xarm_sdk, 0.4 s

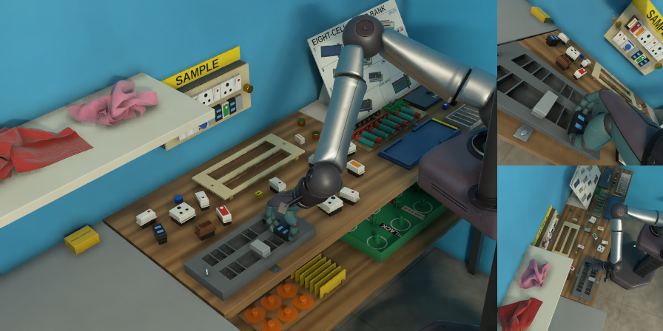R 299 435 43, 2 1 -100, 98 21 3, 39, tips 14 19 124, 24 73 125, 6 74 124, -10 43 56, -22 41 51. Base. Camera -805 1108 1148, 72 -39 -57, -50 -86 -5
arm.set_servo_cartesian([299.2, 434.5, 43.0, 178.6, -0.4, 102.2])
arm.set_gripper_position(347)
arm.move_thumb(14.1, 19.0, 124.1)
arm.move_index(23.8, 72.8, 125.0)
arm.move_middle(6.1, 73.5, 124.0)
arm.move_ring(-10.0, 42.9, 56.1)
arm.move_little(-21.8, 41.3, 50.8)
base.move(0.0, 0.0, 0.0)

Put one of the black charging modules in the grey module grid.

arm.set_servo_cartesian([298.4, 433.3, 37.4, 179.0, -0.2, 102.3])
arm.set_gripper_position(215)
arm.move_thumb(17.7, 46.4, 117.3)
arm.move_index(22.7, 60.2, 122.4)
arm.move_middle(6.0, 61.7, 121.3)
arm.move_ring(-10.1, 43.1, 56.0)
arm.move_little(-21.1, 40.4, 51.5)
base.move(-0.2, 0.1, 0.0)
